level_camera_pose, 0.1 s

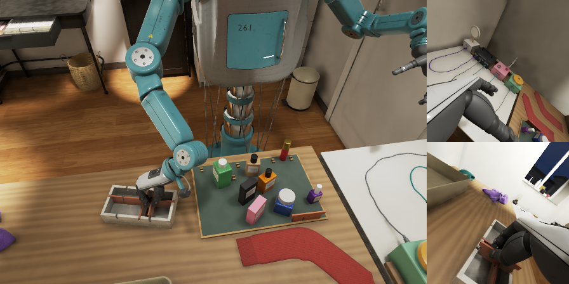R -179 724 423, -10 98 -15, -99 -9 11, 0, tips 15 40 124, 21 52 125, 3 53 124. L 586 494 683, -73 41 -55, -69 -44 58, 96, tips 15 12 123, 21 -106 124, 4 -106 125. Base. Camera 802, 0 74 68, 100 0 0
R455681356490598485401491511000t500500500i500500500m500500500 L647624421427541445431456558096t500500500i500500500m500500500 B500500500

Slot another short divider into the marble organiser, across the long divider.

R455681356490598485401491511001t505529486i497479489m501489494 L647623421
